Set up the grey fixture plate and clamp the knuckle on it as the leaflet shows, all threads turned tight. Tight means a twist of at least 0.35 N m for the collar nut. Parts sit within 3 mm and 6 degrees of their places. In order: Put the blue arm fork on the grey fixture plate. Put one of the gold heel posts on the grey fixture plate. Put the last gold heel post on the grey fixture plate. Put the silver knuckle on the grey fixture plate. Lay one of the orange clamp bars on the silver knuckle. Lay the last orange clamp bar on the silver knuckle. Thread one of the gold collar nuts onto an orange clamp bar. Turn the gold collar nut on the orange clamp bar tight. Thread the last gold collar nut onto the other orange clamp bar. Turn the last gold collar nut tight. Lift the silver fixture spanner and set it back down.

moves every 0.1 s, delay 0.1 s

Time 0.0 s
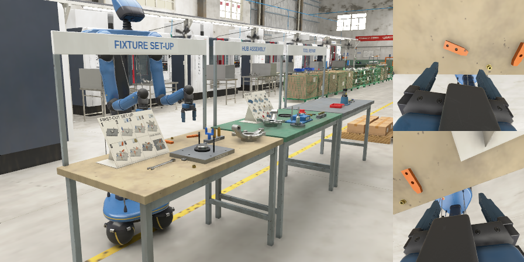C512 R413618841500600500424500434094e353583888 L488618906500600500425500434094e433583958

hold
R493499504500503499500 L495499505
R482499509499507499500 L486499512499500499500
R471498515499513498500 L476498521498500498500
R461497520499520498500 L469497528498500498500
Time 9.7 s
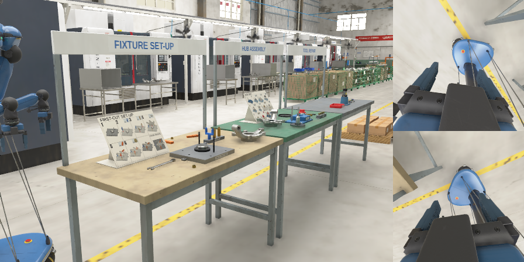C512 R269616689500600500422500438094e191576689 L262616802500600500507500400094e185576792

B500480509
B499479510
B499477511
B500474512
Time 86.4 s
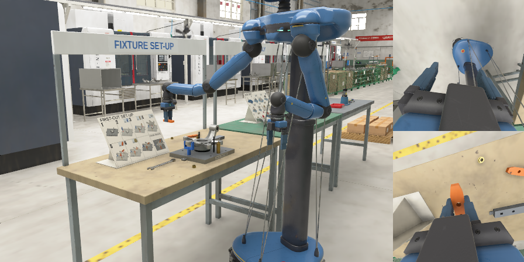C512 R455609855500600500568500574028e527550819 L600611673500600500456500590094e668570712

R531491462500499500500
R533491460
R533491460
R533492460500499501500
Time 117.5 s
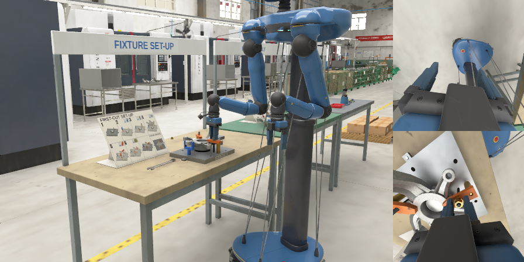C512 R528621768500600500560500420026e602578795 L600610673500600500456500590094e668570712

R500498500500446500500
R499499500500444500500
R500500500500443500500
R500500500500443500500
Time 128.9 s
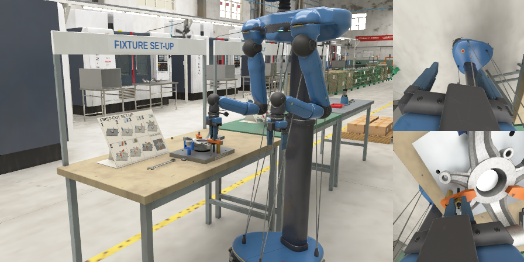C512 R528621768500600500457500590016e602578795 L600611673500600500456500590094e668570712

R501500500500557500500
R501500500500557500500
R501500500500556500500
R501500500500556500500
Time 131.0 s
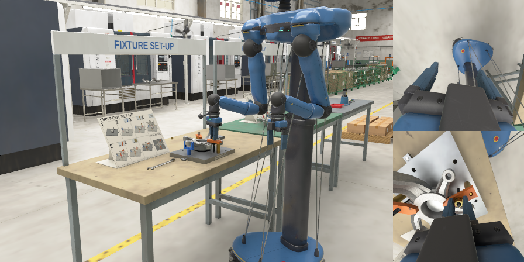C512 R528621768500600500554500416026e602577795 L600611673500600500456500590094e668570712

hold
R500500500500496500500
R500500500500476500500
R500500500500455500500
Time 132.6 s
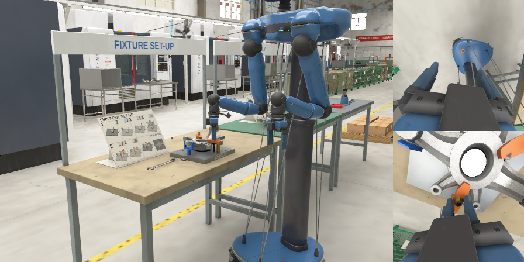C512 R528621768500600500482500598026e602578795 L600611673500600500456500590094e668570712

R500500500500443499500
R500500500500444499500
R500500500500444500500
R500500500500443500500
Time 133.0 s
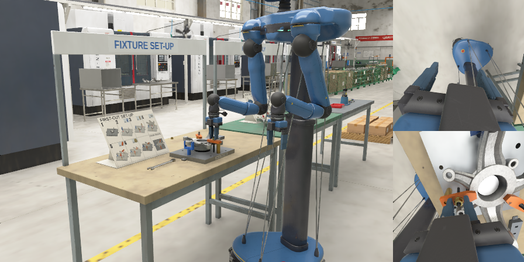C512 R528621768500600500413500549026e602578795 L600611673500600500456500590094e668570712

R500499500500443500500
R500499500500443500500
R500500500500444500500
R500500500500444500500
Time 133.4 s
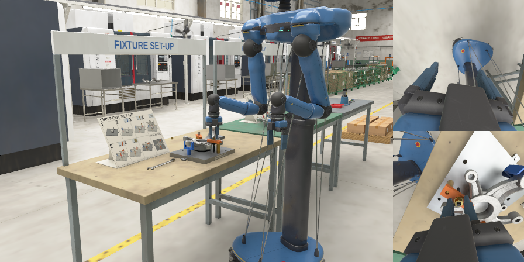C512 R528621768500600500406500465026e602578795 L600611673500600500456500590094e668570712

R500500500500443500500
R501500500500447500500
R501500500500468500500
hold
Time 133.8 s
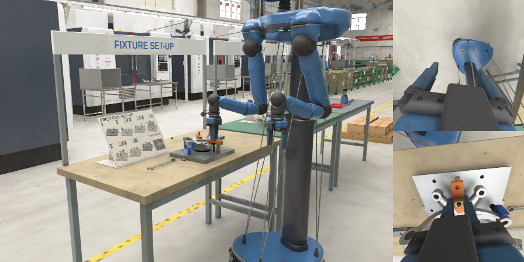C512 R528621768500600501452500412026e602578795 L600611673500600500456500590094e668570712

R500500500500499500500
hold
R500500500500500500474
hold
hold
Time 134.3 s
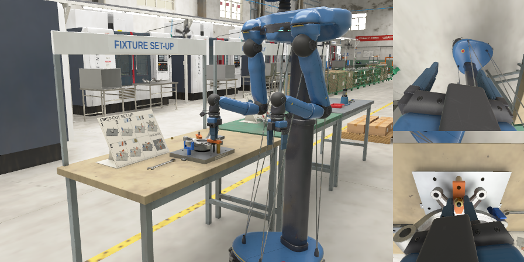C512 R528621768500600501454500411018e602578795 L600611673500600500456500590094e668570712

hold
R500499500500504500500
R500499500500524500500
R500499500500546500500
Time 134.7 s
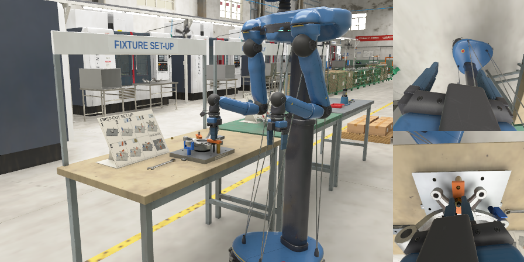C512 R528621768500600500440500420016e602578795 L600611673500600500456500590094e668570712

R500499501500555500500
R500499501500556500500
R500499501500557500500
R500499501500557500500
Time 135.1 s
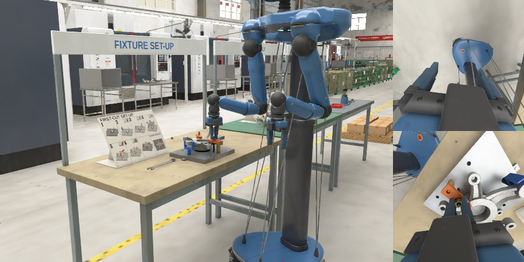C512 R528621768500600500400500493016e602578795 L600611673500600500456500590094e668570712

R501499501500556500500
R501499501500556500500
R501499501500557500500
R501499501500557500500
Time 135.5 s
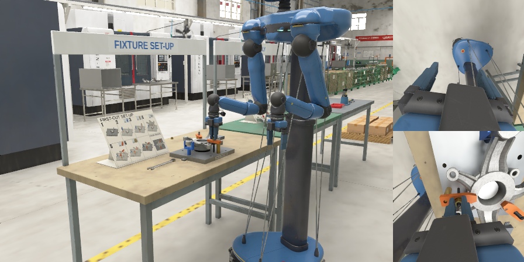C512 R528622768500600500431500572016e602578795 L600611673500600500456500590094e668570712

R501499501500556500500
R501499501501556500500
R501499500501557500500
R501499500500557500500
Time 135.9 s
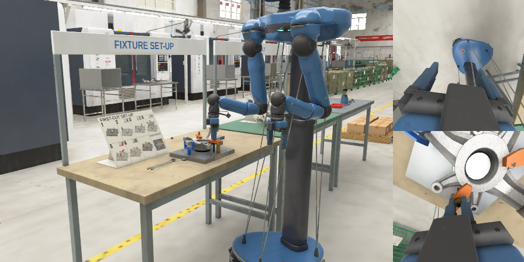C512 R528622768500600500511500599016e602578795 L600611673500600500456500590094e668570712

R501499500500556500500
R501499500500556500500
R501499500500556500500
R501499500500557500500
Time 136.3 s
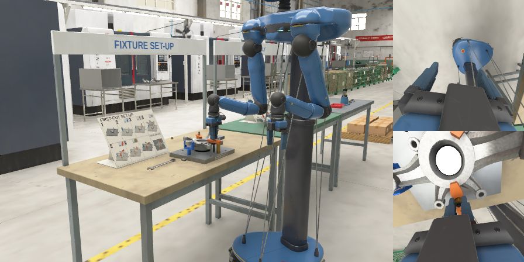C512 R528622768500600500583500556016e602578795 L600611673500600500456500590094e668570712

R501499500500557500500
R501499499500556500500
R501499499500556500500
R501499499500557500500
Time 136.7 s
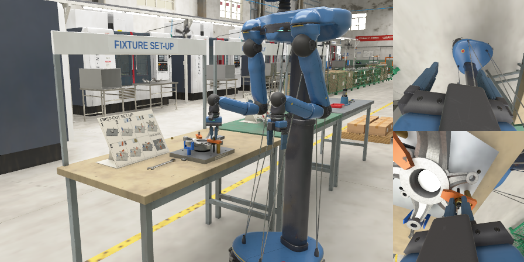C512 R528622768500600500596500472016e602578795 L600611673500600500456500590094e668570712

R500499499500557500500
R500499499500553500500
R500499500500532500500
R500499500500510500500
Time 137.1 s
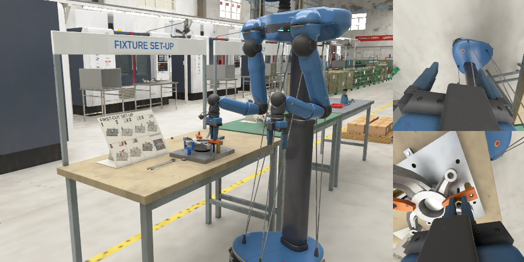C512 R528622768500600500555500416016e602578795 L600611673500600500456500590094e668570712

hold
hold
R500499500500500500510
hold
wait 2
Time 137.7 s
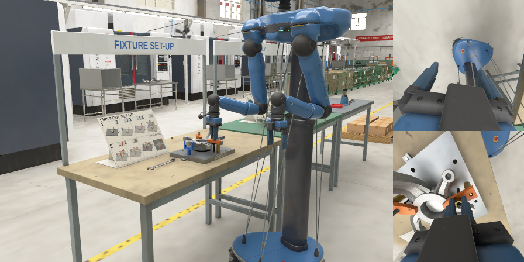C512 R528622768500600500554500416024e602577795 L600611673500600500456500590094e668570712

hold
hold
R500500500500487500500
R500500500500464500500
R500500500500449500500
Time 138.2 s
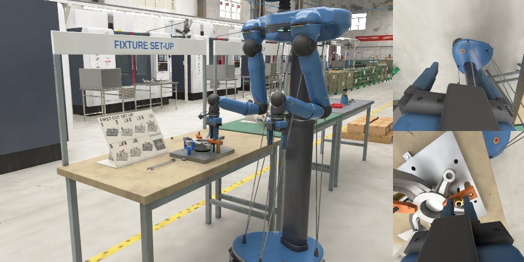C512 R528622768500600500567500425026e602578795 L600611673500600500456500590094e668570712

R500500500500444500500
R500500500500444500500
R500500500500444500500
R500500500500443500500
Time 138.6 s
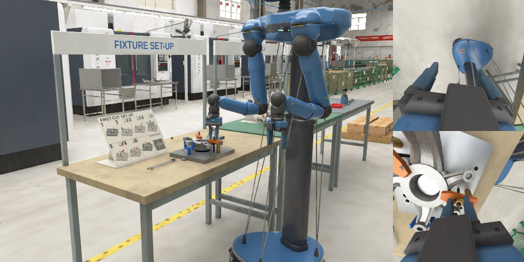C512 R528622768500600500600500501026e602578795 L600611673500600500456500590094e668570712

R501500500500443500500
R501500500500443500500
R500499500500444500500
R500499500500444500500
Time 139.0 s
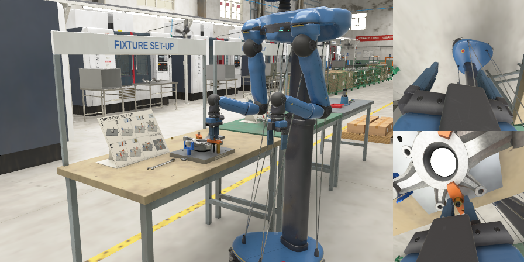C512 R528622768500600500563500578026e602577795 L600611673500600500456500590094e668570712

R500500500500443500500
R500500500500443500500
R500500500500444499500
R500500500500444500500
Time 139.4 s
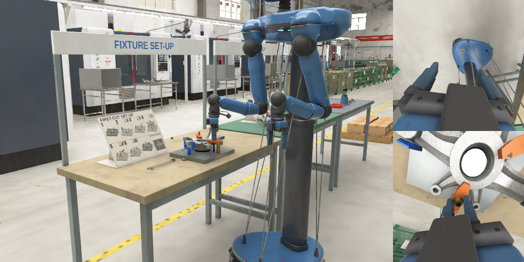C512 R528622768500600500481500598026e602578795 L600611673500600500456500590094e668570712

R500500500500443500500
R500500500500443500500
R500499500500444500500
R500499500500444500500
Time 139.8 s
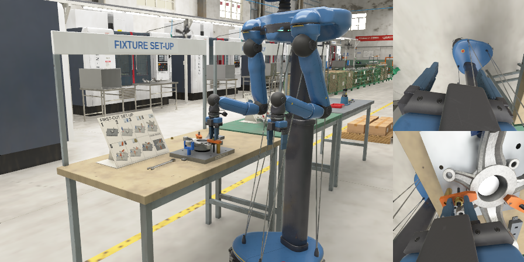C512 R528622768500600500413500549026e602578795 L600611673500600500456500590094e668570712

R500500500500443500500
R500500500500444500500
R500500500500444500500
R500500500500443500500
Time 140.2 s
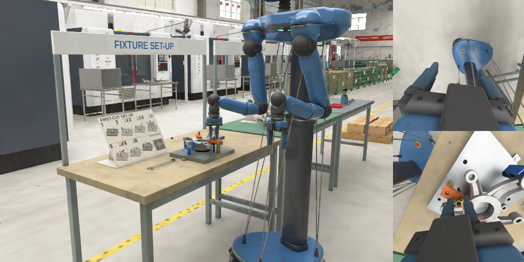C512 R528622768500600500406500465026e602578795 L600611673500600500456500590094e668570712

R500500500500443500500
R500499500500457500500
R500499500500480500500
R500500500
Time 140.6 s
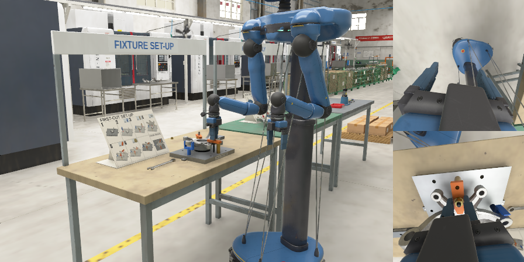C512 R528622768500600500452500412026e602578795 L600611673500600500456500590094e668570712

hold
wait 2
R500500500500500500474
hold
hold
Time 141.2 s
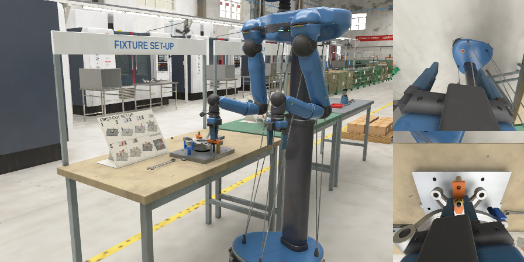C512 R528622768500600500454500411026e602578795 L600611673500600500456500590094e668570712

hold
hold
hold
R500499500500504500500
R500499500500524500500
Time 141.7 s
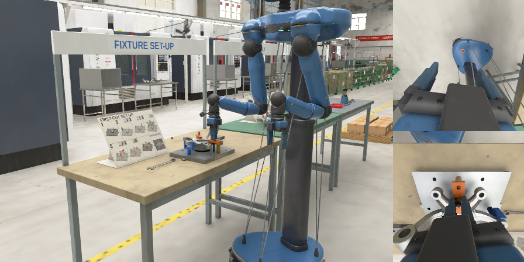C512 R528622768500600500453500412016e602578795 L600611673500600500456500590094e668570712

R500499500500546500500
R500499500500555500500
R500499500500556500500
R500499500500556500500
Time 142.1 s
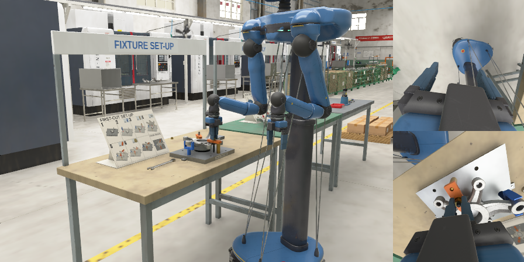C512 R528622768500600500408500462016e602578795 L600611673500600500456500590094e668570712

R501499500500556500500
R501499500501557500500
R501499500501557500500
R501499500500556500500
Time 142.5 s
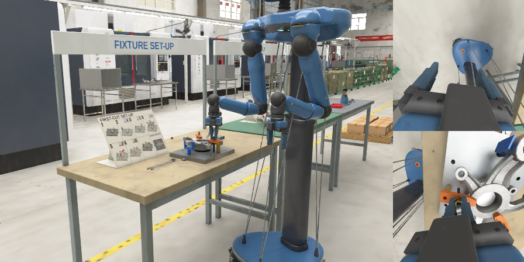C512 R528622768500600500411500546016e602578795 L600611673500600500456500590094e668570712

R501499500500556500500
R501499500500557500500
R501499500500557500500
R501499500500556500500
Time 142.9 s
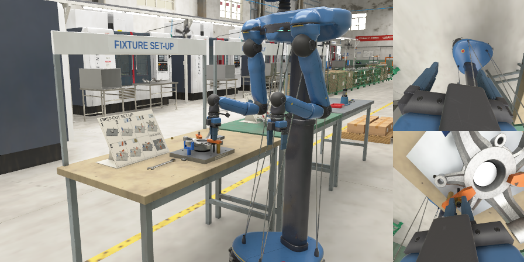C512 R528622768500600500478500598016e602578795 L600611673500600500456500590094e668570712

R501499500500557500500
R501499500500557500500
R501499500500556500500
R501499500500556500500
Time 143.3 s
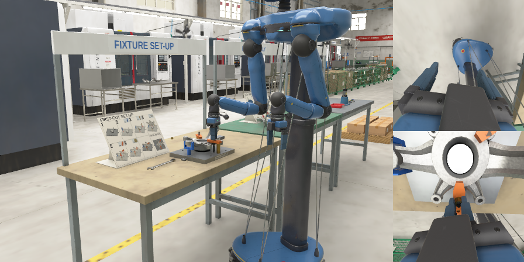C512 R528622768500600500561500579016e602577795 L600611673500600500456500590094e668570712

R501499500500553500500
R501499500500533500500
R501499500500512500500
hold
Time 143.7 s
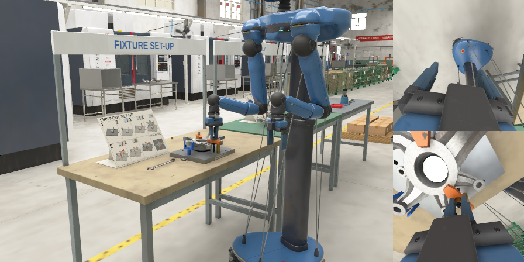C512 R528622768500600500595500531017e602577795 L600611673500600500456500590094e668570712

hold
R501499500500515500500
R501499500500526500500
R501500500500519500500
